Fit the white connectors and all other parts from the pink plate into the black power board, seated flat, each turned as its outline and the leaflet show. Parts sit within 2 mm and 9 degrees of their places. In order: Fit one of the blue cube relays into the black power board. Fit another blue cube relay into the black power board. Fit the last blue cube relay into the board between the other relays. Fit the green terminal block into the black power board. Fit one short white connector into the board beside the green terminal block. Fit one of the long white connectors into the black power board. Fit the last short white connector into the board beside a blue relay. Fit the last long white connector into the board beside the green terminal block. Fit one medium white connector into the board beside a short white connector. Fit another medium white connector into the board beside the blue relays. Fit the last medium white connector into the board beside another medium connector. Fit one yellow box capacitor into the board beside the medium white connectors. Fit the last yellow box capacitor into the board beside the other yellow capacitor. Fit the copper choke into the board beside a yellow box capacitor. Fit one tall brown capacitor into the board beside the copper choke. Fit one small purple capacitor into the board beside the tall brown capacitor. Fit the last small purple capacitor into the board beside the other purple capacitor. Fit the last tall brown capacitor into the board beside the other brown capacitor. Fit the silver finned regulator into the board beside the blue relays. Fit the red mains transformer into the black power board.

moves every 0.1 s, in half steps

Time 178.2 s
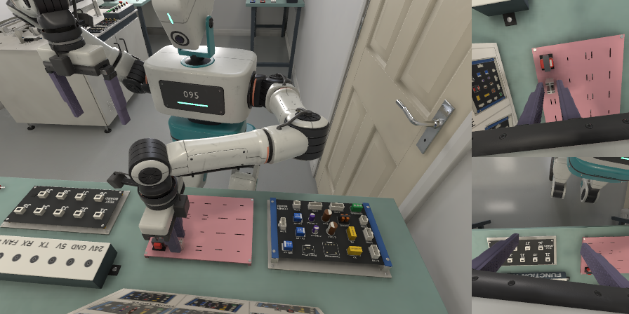C543 R414588380500600500597500474128e366537435 L464638320500600500508500600027e534578347

L500526500
L500518500
L500510500
hold
hold
L500498500500500500482
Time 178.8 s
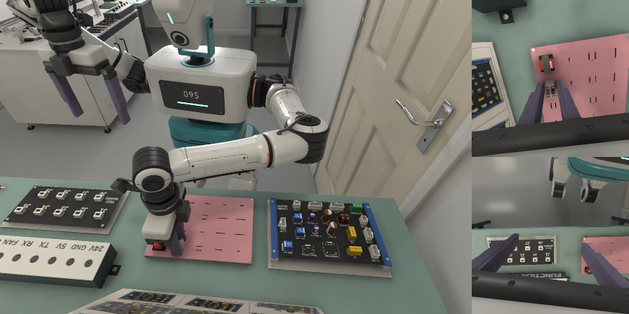C543 R414588380500600500597500474128e366537435 L464641320500600500508500600027e534580346

hold
hold
hold
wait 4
L500490500
L502478500
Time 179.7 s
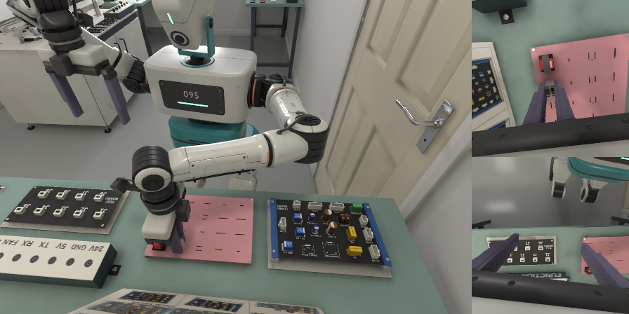C543 R414588380500600500597500474128e366537435 L464640320500600500508500600016e534580346

L514462499
L531450500
L559450498
L583460495
L595474495
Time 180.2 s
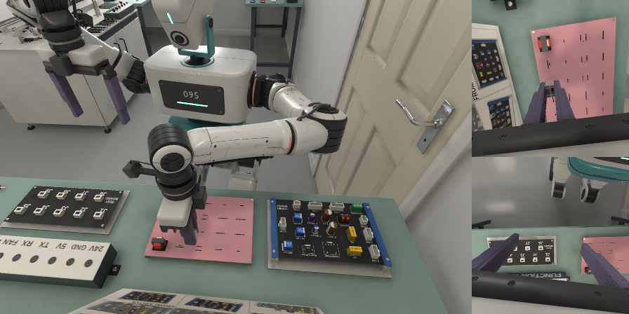C543 R414588380500600500597500474128e366537435 L476629319500600499508501600016e545575348

L599484496
L601494495
L603498493
L601500494
L601500495e569506537
